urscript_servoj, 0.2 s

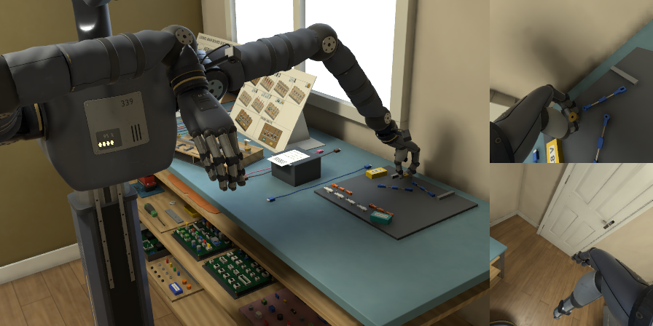R joints 113 8 -86 108 78 -96 99, 435 73 1168, 0 0 -100, 100 0 0, 96, tips 15 -12 123, 21 106 124, 4 106 125, -13 107 122, -28 104 102. L joints -22 102 -67 65 17 -1 161, 140 852 834, 0 0 -100, -9 -100 0, 13, tips 15 -31 124, 24 -58 126, 6 -61 125, -10 -41 57, -21 -41 52. Torso joints 726. Base. Camera 1195 -316 1544, -80 46 -40, 52 85 -5
servoj([1.9752, 0.1367, -1.4985, 1.8897, 1.3552, -1.6812, 1.7328]) # right
rq_move(0) # right
set_thumb([0.015, -0.012, 0.123]) # right
set_index([0.021, 0.106, 0.124]) # right
set_middle([0.004, 0.106, 0.125]) # right
set_ring([-0.013, 0.107, 0.122]) # right
set_little([-0.028, 0.104, 0.102]) # right
servoj([-0.3862, 1.7750, -1.1614, 1.1323, 0.3025, -0.0198, 2.8175]) # left
rq_move(220) # left
set_thumb([0.015, -0.031, 0.124]) # left
set_index([0.024, -0.058, 0.126]) # left
set_middle([0.006, -0.061, 0.125]) # left
set_ring([-0.010, -0.041, 0.057]) # left
set_little([-0.021, -0.041, 0.052]) # left
set_torso([0.726])
set_base([0.000, 0.000, 0.0000])

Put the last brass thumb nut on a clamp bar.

servoj([1.9751, 0.1378, -1.4984, 1.8911, 1.3551, -1.6811, 1.7332]) # right
servoj([-0.2727, 1.8463, -1.2700, 1.1972, 0.3026, -0.0078, 2.8094]) # left
rq_move(255) # left
set_thumb([0.016, -0.042, 0.121]) # left
set_index([0.023, -0.052, 0.123]) # left
set_middle([0.006, -0.056, 0.123]) # left
set_ring([-0.010, -0.043, 0.056]) # left
set_base([0.000, 0.000, -0.0006])
